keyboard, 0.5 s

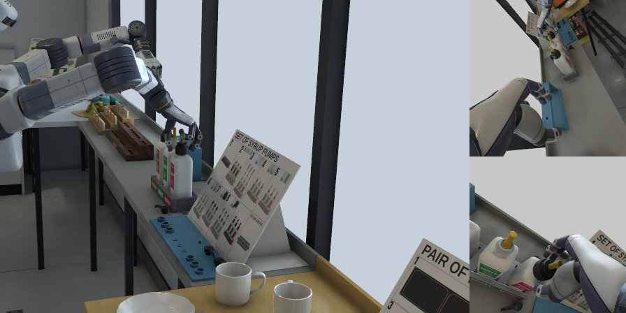R -146 463 1889, 0 100 0, 96 0 29, 52, tips 15 13 124, 24 80 125, 6 80 125, -10 40 66, -22 39 60. L -315 356 2339, 0 100 0, -58 0 82, 52, tips 15 -13 124, 23 -81 126, 6 -81 125, -10 -40 66, -21 -39 59. Base. Camera 659, 1 25 97, 100 -4 0

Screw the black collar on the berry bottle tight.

R> q43 x1 L> x1
